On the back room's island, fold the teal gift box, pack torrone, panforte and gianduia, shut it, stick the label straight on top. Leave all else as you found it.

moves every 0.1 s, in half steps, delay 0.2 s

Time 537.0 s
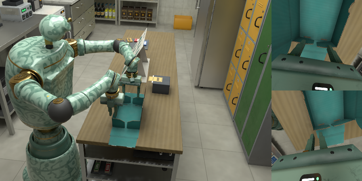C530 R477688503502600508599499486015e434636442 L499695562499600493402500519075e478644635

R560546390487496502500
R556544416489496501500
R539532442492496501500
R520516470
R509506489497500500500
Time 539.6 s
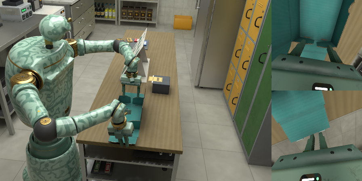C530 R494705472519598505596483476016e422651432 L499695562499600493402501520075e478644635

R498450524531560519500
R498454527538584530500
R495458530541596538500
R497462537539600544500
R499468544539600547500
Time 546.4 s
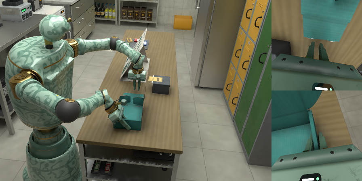C530 R499707505564576488490493401016e439640448 L508706598500600502402500518016e468649656

L501514490
L502508483
L501506474500500497500
L501502477496500483500
L502498486493496471500
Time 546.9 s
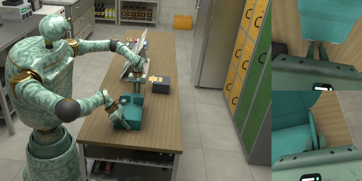C530 R499707505564576488490493401016e439640448 L508710597501600503402500518016e468652656

L499496486490484475500
L497494485485472487500
L497484485479474497500
L496472483475482502500
L496460480478488505500
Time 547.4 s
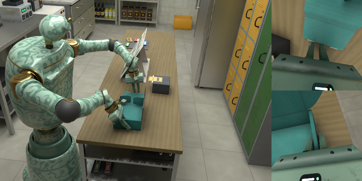C530 R499707505564576488490493401015e439640448 L508709596518598498402518504016e465652660

L495452478479488506500
L494448474477466515500
L491452474472440526500
L491454474469418536500
L492458472469404545500
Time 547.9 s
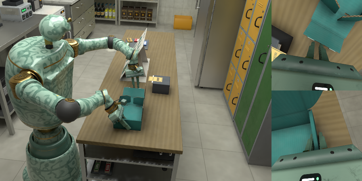C530 R499707505564576488490493401015e439640448 L507698592513598483403510479015e463649663

L490462465470400551500
L491468455470402553500
L492478445471408552500
L495488438471418546510
L498506441468448531500
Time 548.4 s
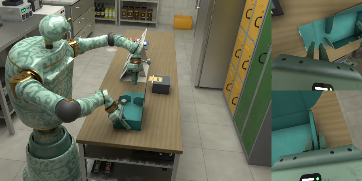C530 R499707505564576488490493401015e440640448 L503688583497592461458464417016e463644663

L499522449467480514517
L502536457469498505500
L502540457475500502504
L504532456488498495500
L503518453502494489500
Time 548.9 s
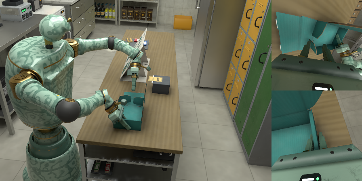C530 R499707505564576488490493401015e440640448 L502691569494577437494437423044e463650663

L505516454517488483500
L505518460528484477503
L508526470534482469500
L508530481538482464500
L509534492541484461500
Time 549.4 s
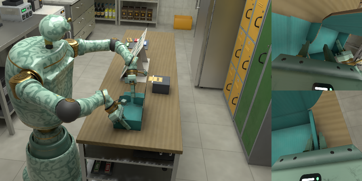C530 R499707505564576488490493401015e440640448 L502697558511583446492447416047e468651656

L511536499544486461497
L513534506544490464500
L515526510544492467489
L511518515543496471500
L508510518539498476493
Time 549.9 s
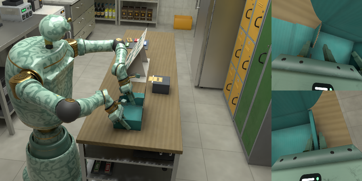C530 R499707505564576488490493401016e440640448 L505705558546587482490485402035e476646641

L506506518
L504504514505498497472
L502502504493498502500
L500504494487500502500
L501504496492500503500
